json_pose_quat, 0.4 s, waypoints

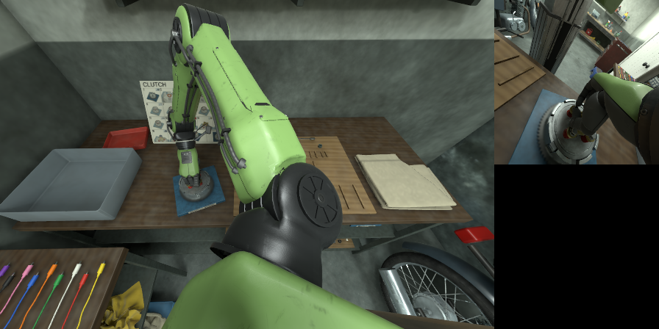R 390 -304 93, -2 3 -100, -52 85 4, 0, tips 17 36 107, 18 58 108, 6 44 74, -10 40 66. Base. Head -66 52. Camera 81 -69 633, 25 -56 -79, -91 -41 0
{"arm": {"position": [0.390, -0.304, 0.093], "rotation": [0.006, 0.270, -0.963, -0.018], "gripper": 0.000, "thumb": [0.017, 0.036, 0.107], "index": [0.018, 0.058, 0.108], "middle": [0.006, 0.044, 0.074], "ring": [-0.010, 0.040, 0.066]}, "base": [0.000, 0.000, 0.000], "head": [-1.153, 0.909]}

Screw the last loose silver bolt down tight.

{"arm": {"rotation": [0.006, 0.270, -0.963, -0.017], "thumb": [0.018, 0.039, 0.104], "index": [0.020, 0.052, 0.105], "middle": [0.006, 0.044, 0.072], "ring": [-0.010, 0.040, 0.064]}}
